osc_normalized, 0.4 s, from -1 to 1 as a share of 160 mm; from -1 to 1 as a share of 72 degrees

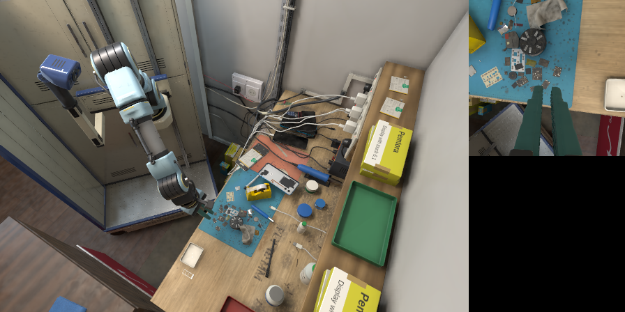R 304 -682 110, 30 -6 -95, -70 -69 -18, 10. Camera 317 -1052 970, 14 56 -82, 96 -28 -3

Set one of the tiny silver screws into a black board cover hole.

[-0.447, -0.195, -0.189, 0.028, 0.132, -0.027, 0.75]
